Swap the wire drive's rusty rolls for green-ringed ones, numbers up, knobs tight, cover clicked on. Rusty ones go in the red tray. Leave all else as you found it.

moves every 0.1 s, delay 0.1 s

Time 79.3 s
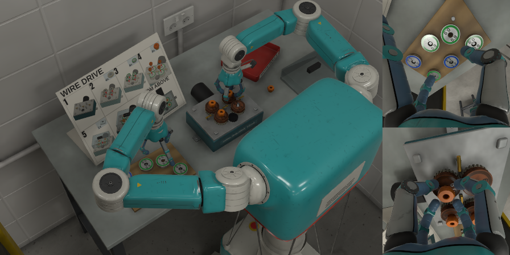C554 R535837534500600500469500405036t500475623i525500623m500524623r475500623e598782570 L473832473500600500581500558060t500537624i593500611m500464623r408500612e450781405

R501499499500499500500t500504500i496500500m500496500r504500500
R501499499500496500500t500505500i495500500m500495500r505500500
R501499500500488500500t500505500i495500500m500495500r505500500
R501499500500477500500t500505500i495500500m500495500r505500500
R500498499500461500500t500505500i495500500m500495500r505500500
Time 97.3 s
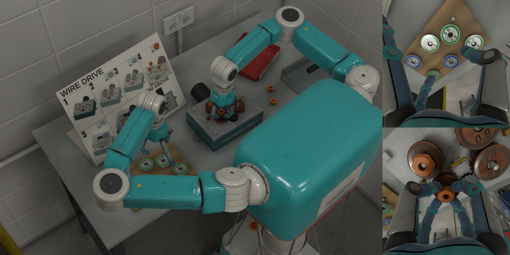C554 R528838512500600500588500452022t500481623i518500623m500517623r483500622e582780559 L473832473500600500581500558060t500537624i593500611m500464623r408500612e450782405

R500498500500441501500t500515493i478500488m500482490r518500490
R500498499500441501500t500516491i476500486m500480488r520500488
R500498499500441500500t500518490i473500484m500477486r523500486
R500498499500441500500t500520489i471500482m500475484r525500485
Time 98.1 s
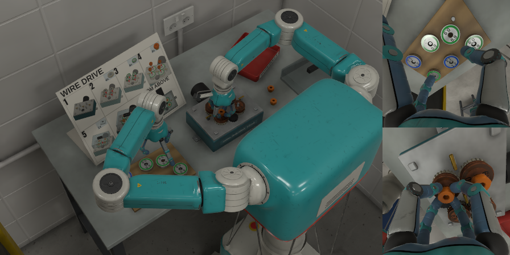C554 R528838512501600500532499595020t500483622i517500623m500517622r483500622e582783560 L473832474500600500581500558060t500537624i593500611m500464623r408500612e450782405

R500498498500440500500
R500498498500440500500
R500498498500441500500
R501498498500441500500
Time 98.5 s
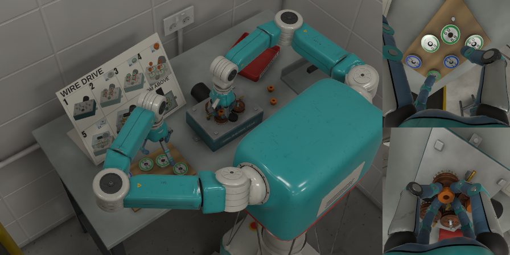C554 R528838512500600500448500585020t500483622i517500623m500517622r483500622e582784560 L473832474500600500581500558060t500537624i593500611m500464623r408500612e450782405

R501498498500440500500
R501498498500440500500
R501498498500441500500
R501498498500441500500
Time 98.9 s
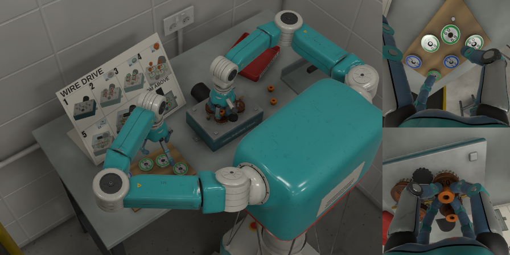C554 R527838512500600500401500515020t500483622i517500623m500517622r483500622e582785560 L473832474500600500581500558060t500537624i593500611m500464623r408500612e450782405

R501498498500440500500
R501498498500444500500
R501498498500464500500
hold
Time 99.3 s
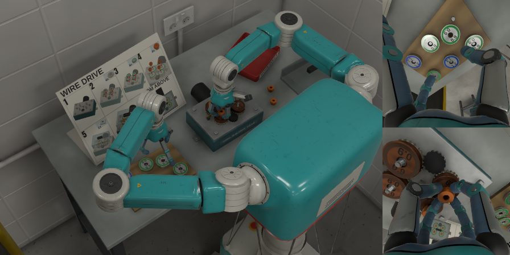C554 R527838512500600500417500444020t500483622i517500623m500516622r483500622e582785560 L473832474500600500581500558060t500537624i593500611m500464623r408500612e450782405

hold
hold
R501498499500501500500t500510496i485499493m500486493r514500494
R501498499500504500500t500501500i499500500m500499500r501500500
R501498499500513500500t500499500i501500500m500501500r499500500
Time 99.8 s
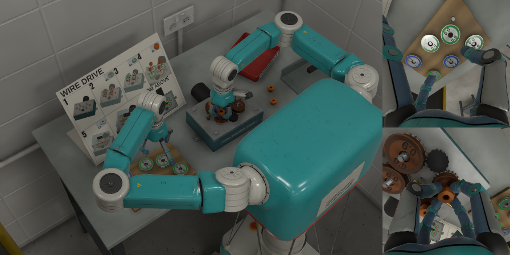C554 R527838512500600500417500445022t500482623i518500623m500517623r482500623e582785560 L473832473500600500581500558060t500537624i593500611m500464623r408500612e450782405

R501499499500523500500t500498499i502500499m500502499r498500499
R501499499500539500500t500497499i503500499m500503499r497500499
R501498499500552500500t500495500i506500500m500505500r496500500
R501498500500558500500m500505501r495500501
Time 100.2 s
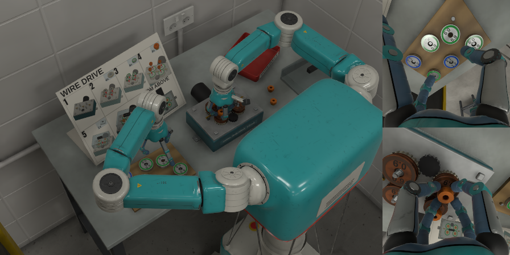C554 R528838512500600500400500495029t500478623i521500623m500521622r479500622e582785560 L473832473500600500581500558060t500537624i593500611m500464623r408500612e450782405

R501499500500558500500m500504501
R500499500500559500500
R500499500500559500500r499500500
R501498499500559500500
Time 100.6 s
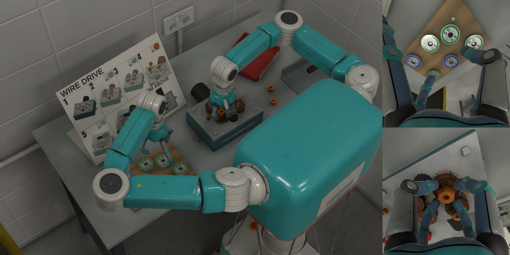C554 R527838512500600500431500573035t500475623i525500623m500524623r475500623e582784560 L473832473500600500581500558060t500537624i593500611m500464623r408500612e450782405

R501498499500559500500
R501499500500560500500
R500499500500559500500
R500499499500560500500
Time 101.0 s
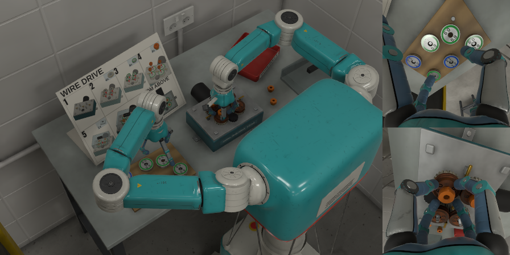C554 R528838512500600500512500599035t500475623i525500623m500524623r475500623e582783560 L473832473500600500581500558060t500537624i593500611m500464623r408500612e450782405

R501499499500559500500
R501499499500559500500
R501498499500559500500
R500498499500560500500
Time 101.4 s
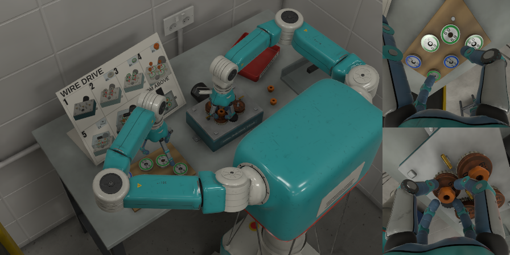C554 R528838512500600500584500555035t500475623i525500623m500524623r475500623e582782560 L473832473500600500581500558060t500537624i593500611m500464623r408500612e450782405

R500498500500559500500
R501499500500559500500
R501499499500559500500
R501499499500559500500
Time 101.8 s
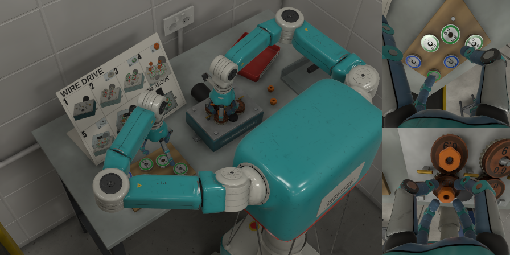C554 R528838512500600500596500471035t500475623i525500623m500524623r475500623e583781560 L473832473500600500581500558060t500537624i593500611m500464623r408500612e450782405

R500498499500559500500
R500498499500559500500
R500499499500559500500
R501499500500559500500
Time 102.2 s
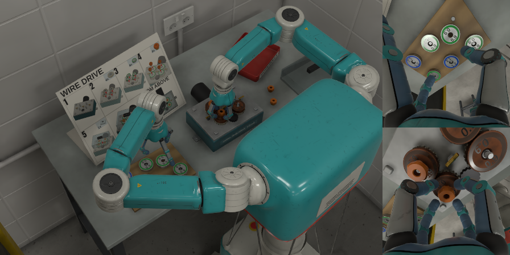C554 R527838512500600500539500408035t500475623i525500623m500524623r475500623e583779559 L473832473500600500581500558060t500537624i593500611m500464623r408500612e450782405

R501499500500555500500
R501498500500535500500
R501498499500513500500
hold
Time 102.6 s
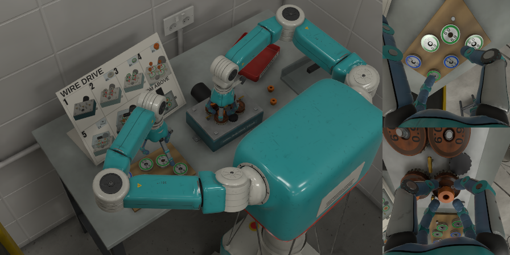C554 R528838512500600500487500401035t500475623i525500623m500524623r475500623e583778559 L473832473500600500581500558060t500537624i593500611m500464623r408500612e450782405

R500499499
Rt500504500i496500500m500496500r504500500
R500499499500499500500i495500500m500495500r505500500
R501499500500496500500t500505500i495500500r505500500
R501499500500488500500t500505500i495500500m500495500r505500500
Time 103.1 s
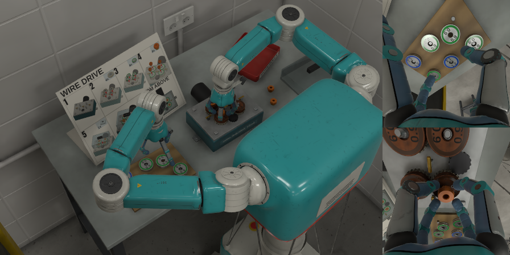C554 R527838512500600500488500401029t500479623i521500623m500521623r478500623e583778559 L473832473500600500581500558060t500537624i593500611m500464623r408500612e450782405

R501498499500477500500t500505500i495500500m500495500r505500500
R500498499500461500500t500501500i495500500m500495500r505500500
R500499499500448500500t500504498i494500497m500495497r506500497
R501499499500443500500t500512494i483500491m500484491r516500491
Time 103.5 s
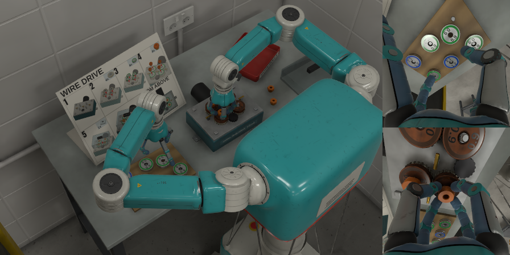C554 R528838512500600500532500405024t500481624i519500624m500518624r482500624e583780559 L473832473500600500581500558060t500537624i593500611m500464623r408500612e450782405

R501499499500441500500t500519489i474500483m500475484r525500484
R500498499500441500500t500520489i472500482m500473483r527500483
R500498499500441501500t500519489
R501498499500440501500
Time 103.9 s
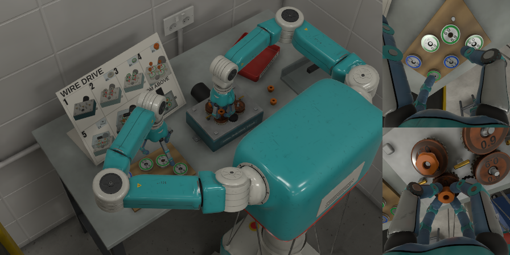C554 R528838512501600500593499463020t500483622i517500623m500517622r483500622e583781560 L473832473500600500581500558060t500537624i593500611m500464623r408500612e450782405

R501497499500441500500
R500498499500441500500
R500498499500441501500
R500497499500441501500
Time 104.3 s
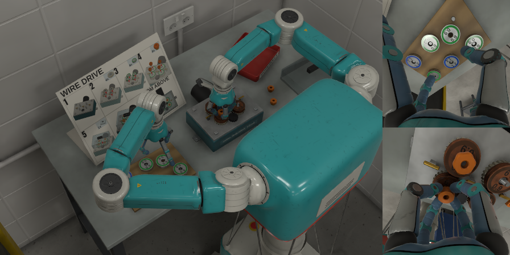C554 R528838512501600500588500547020t500483622i517500623m500517622r483500622e583783560 L473832473500600500581500558060t500537624i593500611m500464623r408500612e450782405

R500498499500440500500
R500498499500441500500
R501497499500441501500
R501498499500440501500
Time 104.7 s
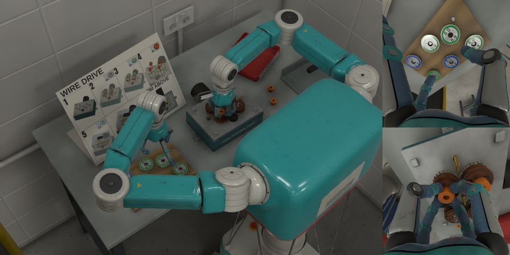C554 R528838512500600500521500598020t500483622i517500623m500517622r483500622e583784560 L473832473500600500581500558060t500537624i593500611m500464623r408500612e450782405

R500498499500440500500
R500497499501441500500
R501497499500441500500
R501498499500440500500
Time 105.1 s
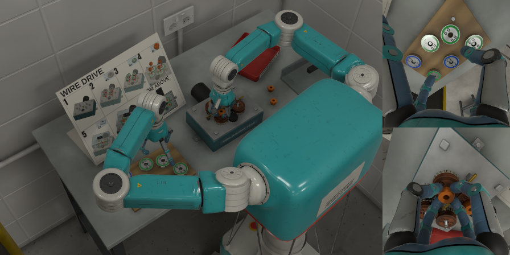C554 R528838512500600500438500578020t500483622i517500623m500517622r483500622e582784560 L473832473500600500581500558060t500537624i593500611m500464623r408500612e450782405

R501498499500441500500
R501497499500441501500
R501498499500441500500
R501498499500441500500
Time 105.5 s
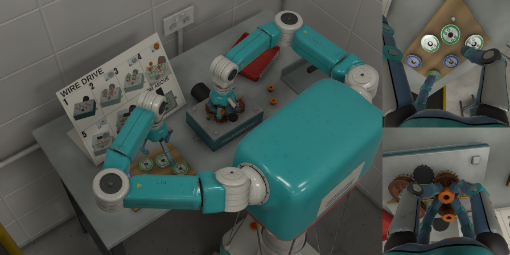C554 R528838512500600500400500502020t500483622i517500623m500517622r483500622e583785560 L473832473500600500581500558060t500537624i593500611m500464623r408500612e450782405

R501497499500445500500
R501498499500465500500
R501498499501487500500
hold
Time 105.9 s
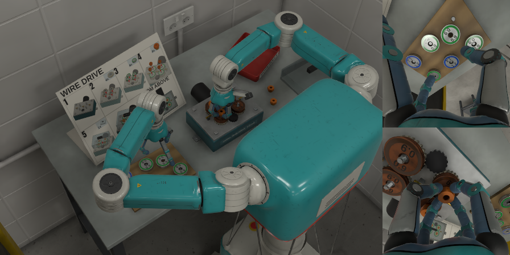C554 R528838512500600500418500443020t500483622i517500623m500517622r483500622e582786560 L473832474500600500581500558060t500537624i593500611m500464623r408500612e450782405

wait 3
R501497499
hold
hold
R501497499500501500500t500510495i485500493m500486493r514500493
R501497499500504500500t500501500i499500500m500499500r501500500
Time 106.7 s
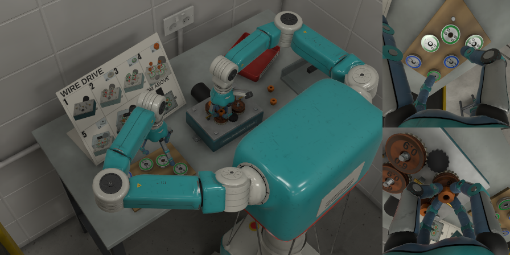C554 R528838512500600500418500443020t500483622i517500623m500517622r483500622e582785560 L473832473500600500581500558060t500537624i593500611m500464623r408500612e450782405

R501497499500512500500t500499500i501500500m500501500r499500500
R501497499500523500500t500498500i502500500m500502500r498500500
R501498499500539500500t500497499i503500499m500503499r497500499
R501499500500552500500t500495500i505500500m500505500r496500500
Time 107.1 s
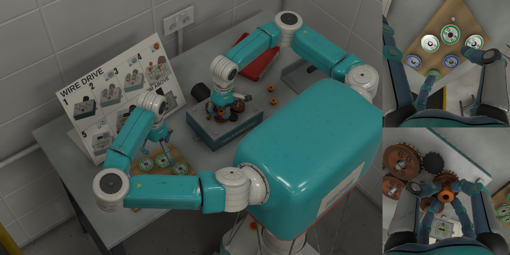C554 R528837512500600500403500474026t500480623i519500623m500520623r480500623e582785560 L473832473500600500581500558060t500537624i593500611m500464623r408500612e450782405

R501499500500557500500t500495500i505500500r495500500
R500499500500559500500t500497500
R500499500500559500500t500499500m500502500r498500500
R501498499500559500500
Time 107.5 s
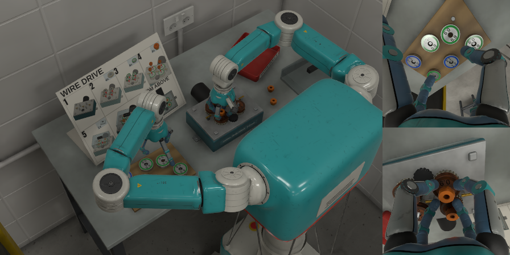C554 R528837512501600500417500556035t500476623i524500623m500524623r475500623e582784560 L473832473500600500581500558060t500537624i593500611m500464623r408500612e450782405

R501498499500559500500
R500498499500559500500
R500499500500559500500
R501499500500559500500
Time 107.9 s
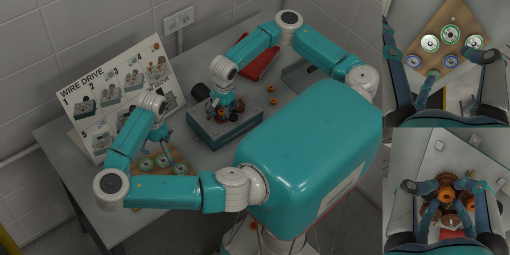C554 R527837512501600500490500599036t500475623i524500623m500524623r475500623e582783560 L473832473500600500581500558060t500537624i593500611m500464623r408500612e450782405

R501499499500559500500
R501499499500559500500
R501499499500558500500
R501498499500559500500e501492500
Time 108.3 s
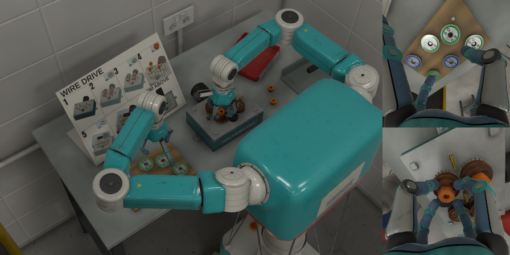C554 R528837512500600500569500572036t500475623i524500623m500524623r475500623e583782560 L473832473500600500581500558060t500537624i593500611m500464623r408500612e450782405

R500498499500559500500
R500498499500559500500
R501500500500560499500
R500498500500559500500
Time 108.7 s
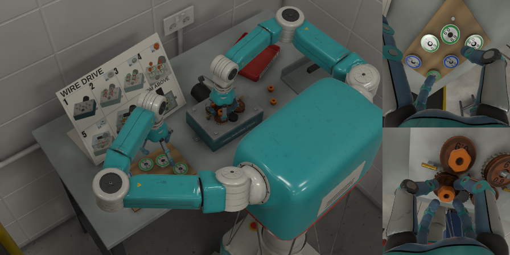C554 R528837512500600500600500494036t500475623i524500623m500524623r475500623e583780560 L473832473500600500581500558060t500537624i593500611m500464623r408500612e450781405

R500498499500559500500
R501498499500559500500
R501499500500559500500
R501499500500559500500
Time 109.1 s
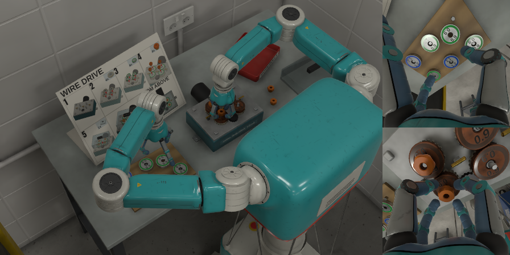C554 R528837512500600500559500419036t500475623i524500623m500524623r475500623e583778560 L473832473500600500581500558060t500537624i593500611m500464623r408500612e450781405

R501499499500558500500
R500498499500555500500
R500498499500535500500
R500499499500513500500
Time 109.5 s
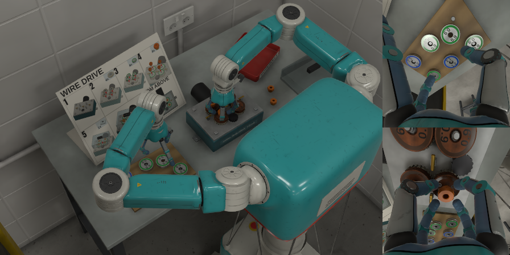C554 R528837512499600500491500400036t500475623i524500623m500524623r475500623e583777559 L473832473500600500581500558060t500537624i593500611m500464623r408500612e450781405

hold
R501499500
Rt500503500i496500500m500496500r504500500
R501499500500499500500t500504500i495500500r505500500
R501499499500497500500t500504500m500496500r505500500
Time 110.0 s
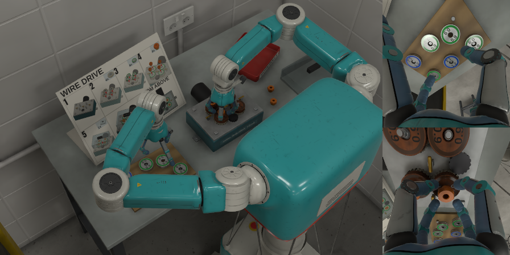C554 R528837512500600500489500401033t500477623i523500623m500523623r477500623e583777559 L473832473500600500581500558060t500537624i593500611m500464623r408500612e450781405

R500499499500488500500t500504500i495500500m500495500r505500500
R500498499500477500500t500504500i495500500r505500500
R501498500500461500500t500504500i495500500m500495500r505500500
R501499500500448500500t500501500i499500500m500499500r501500500
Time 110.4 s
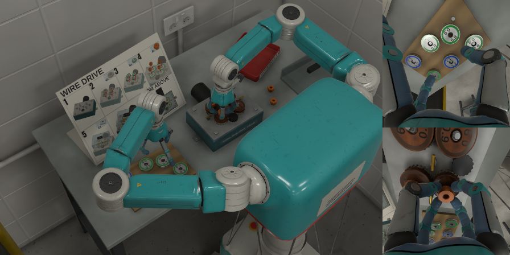C554 R528837512500600500514500401024t500481623i519500624m500519623r481500624e583778559 L473832473500600500581500558060t500537624i593500611m500464623r408500612e450781405

R501499499500442500500t500507497i488500494m500489495r512500494
R501499499500442500500t500515492i478500487m500478488r523500487
R501499499500441500500t500520488i471500481m500472482r529500481
R500498499500441501500i472500482m500474483
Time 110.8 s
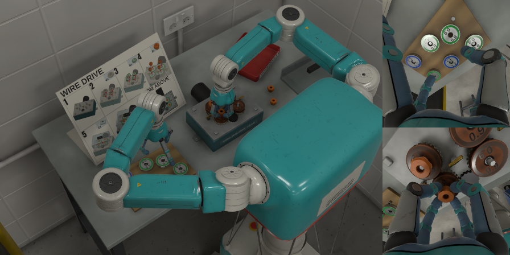C554 R528837512500600499583499444021t500483623i517500623m500517623r483500623e583780560 L473832473500600500581500558060t500537624i593500611m500464623r408500612e450781405

R500498499500441501500i473500483
R501498499500441501500
R501498499501440500500
R501498499501440500500
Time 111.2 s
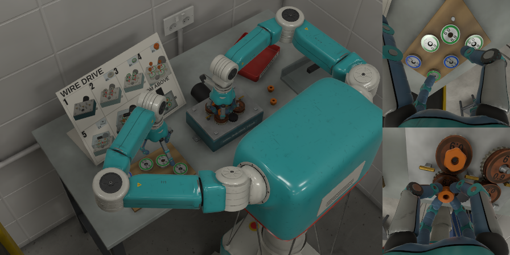C554 R528837512500600499596500528020t500483622i517500623m500516622r483500623e583781560 L473832473500600500581500558060t500537624i593500611m500464623r408500612e450781405

R501498499500441500500
R501498499500441500500
R501498499500441500500
R501498499500441500500
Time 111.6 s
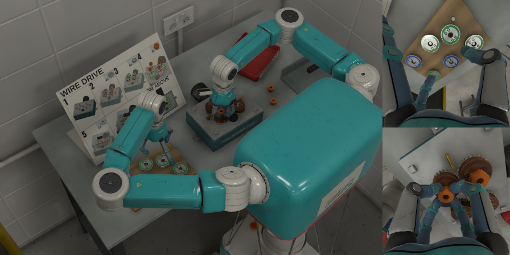C554 R528837512501600500541499591020t500483622i517500623m500516622r483500623e582782559 L473832473500600500581500558060t500537624i593500611m500464623r408500612e450781405

R501498499500441500500
R501498499500441500500
R501498499500440500500
R501498499500441500500
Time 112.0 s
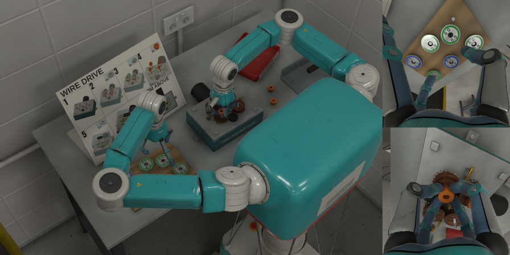C554 R528837512500600500456500590020t500483622i517500623m500516622r483500623e582783560 L473832473500600500581500558060t500537624i593500611m500464623r408500612e450781405

R501498500500441500500
R501498500500441500500
R501499499500441500500
R501499499500440500500
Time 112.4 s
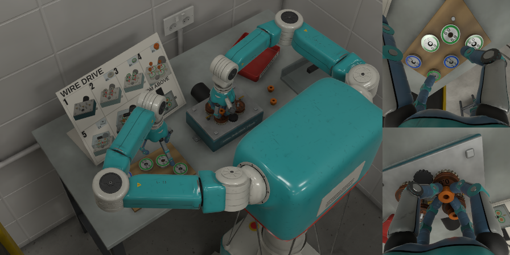C554 R528837512500600500403500525020t500483622i517500623m500516622r483500623e583784560 L473832473500600500581500558060t500537624i593500611m500464623r408500612e450781405

R501499499500441500500
R501498500500445500500
R501497500500465500500
R501495500
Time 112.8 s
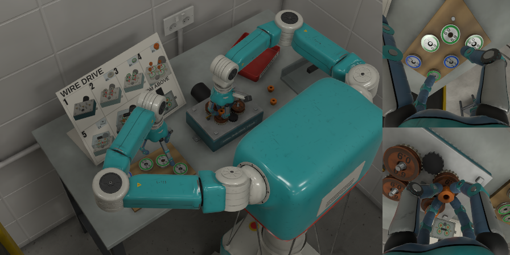C554 R528837512500600500415500447020t500483622i517500623m500516622r483500623e583784560 L473832473500600500581500558060t500537624i593500611m500464623r408500612e450781405

R501496499500498500500
hold
hold
hold
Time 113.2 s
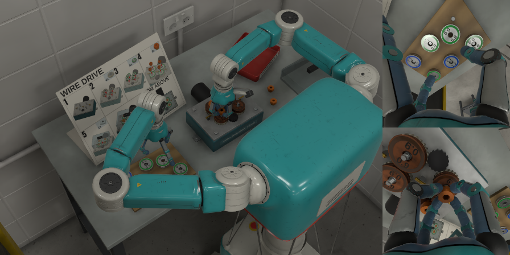C554 R528836512500600500418500443020t500483622i517500623m500516622r483500623e583784560 L473832473500600500581500558060t500537624i593500611m500464623r408500612e450781405

hold
R500499500
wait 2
R501499499
hold
R501497499500502500500
R501486500500511500500
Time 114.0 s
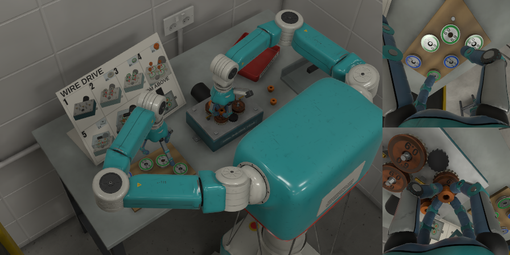C554 R528836512500600500417500444020t500483622i517500623m500516622r483500623e583784560 L473832473500600500581500558060t500537624i593500611m500464623r408500612e450781405

R500474504500522500500
R500474520500536500500
R499482536500547500500
R499491548500552500500
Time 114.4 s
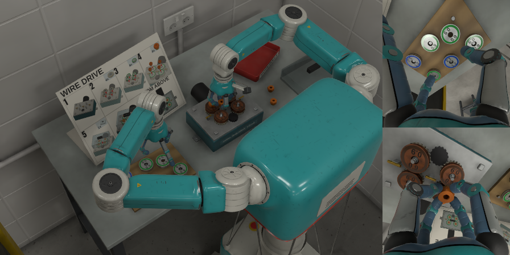C554 R527827520500600500401500490020t500483622i517500623m500516622r483500623e587778562 L473832473500600500581500558060t500537624i593500611m500464623r408500612e450781405

R499496551500552500500
R499499552500553500500
R499500551500552500500
R499503551500552500500
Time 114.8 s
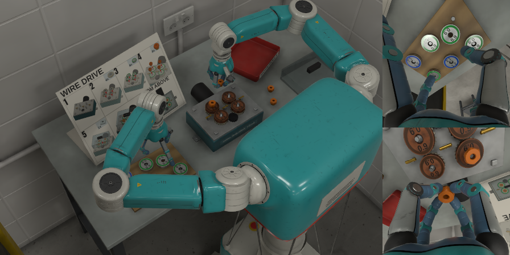C554 R527827543500600500422500563020t500483622i517500623m500516622r483500623e595778568 L473832473500600500581500558060t500537624i593500611m500464623r408500612e450781405

R498508550500552500500
R499516548501553500500
R499525542501552500500
R499534535500553500500
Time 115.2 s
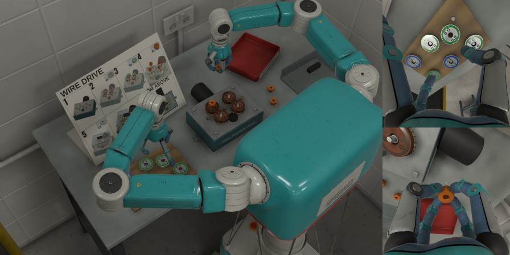C554 R526834563500600500489500599020t500483622i517500623m500516622r483500623e599781570 L473832473500600500581500558060t500537624i593500611m500464623r408500612e450781405

R499542527500553500500
R500547517500553500500
R500547509500551500500
R501539504501548500500
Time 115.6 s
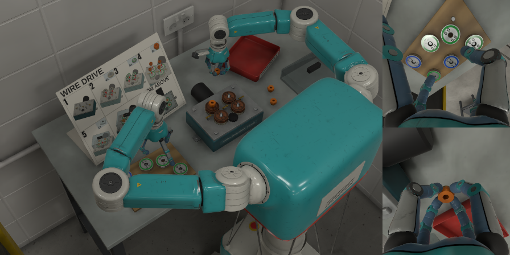C554 R526854572501600499562500579020t500483622i517500623m500516622r483500623e598792570 L473832473500600500581500558060t500537624i593500611m500464623r408500612e450781405

R501528501501541500500
R500516500501525501500
R500508499500510501500
hold
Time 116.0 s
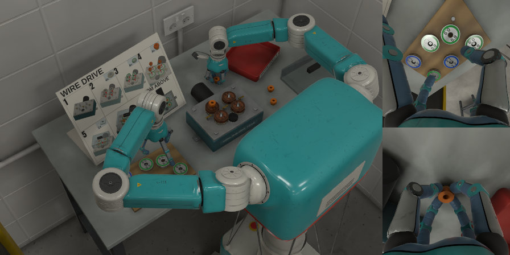C554 R526863572500600500588500548020t500483622i517500623m500516622r483500623e598797569 L473832473500600500581500558060t500537624i593500611m500464623r408500612e450781405

hold
Rt500514493i479500488m500480488r521500488
Rt500505498i492500497m500493497r508500497
Rt500499500i501500500m500501500r499500500
Rt500498500i502500500m500502500r498500500
